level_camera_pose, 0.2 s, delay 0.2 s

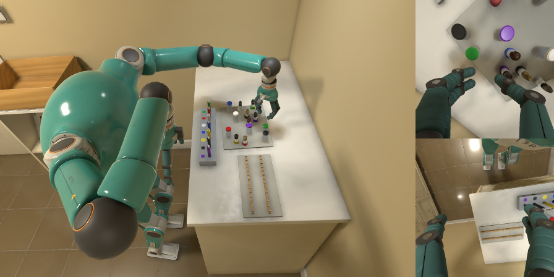R -147 592 450, 0 100 0, 10 0 100, 126, tips 0 -75 146, 12 74 147, -12 74 147. L 199 774 820, 1 100 0, -79 0 62, 32, tips 0 25 145, 12 -24 147, -12 -24 146. Base. Camera 1670, -6 75 66, 100 7 0
R463648362500600500510500600126t500500500i500500500m500500500 L550693455501600500421500562032t500500500i500500500m500500500 B500500500

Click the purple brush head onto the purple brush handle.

L548691457501600500414501551032
